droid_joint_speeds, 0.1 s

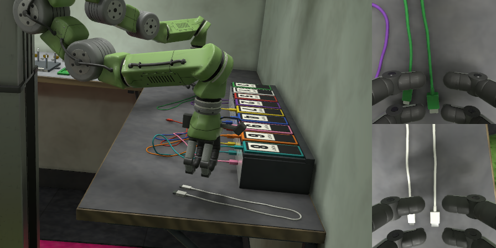R joints 30 -36 80 58 134 129 -142, 385 -372 69, 0 1 -100, -41 -91 -1, 15, tips 18 -16 130, 18 16 131, -18 16 130, -18 -16 131. L joints 39 24 34 34 143 113 54, 496 539 34, 0 0 -100, -65 76 0, 15, tips 19 16 131, 18 -15 130, -18 -16 131, -18 15 131. Torso joints 750. Base. Camera 190 -1385 523, 14 94 -31, 99 -12 8

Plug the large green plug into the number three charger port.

[0.00, -0.09, 0.28, -0.03, -0.17, 0.27, -0.17, 0.88, 0.000, 0.000, 0.000, 0.000, 0.000, 0.000, 0.000, 0.000, 0.000, 0.000, 0.000, 0.000, -0.02, -0.18, 0.08, 0.31, -0.18, 0.33, 0.02, 0.88, 0.000, 0.000, 0.000, 0.000, 0.000, 0.000, 0.000, 0.000, 0.000, 0.000, 0.000, 0.000, -0.086, 0.000, 0.000, 0.00]
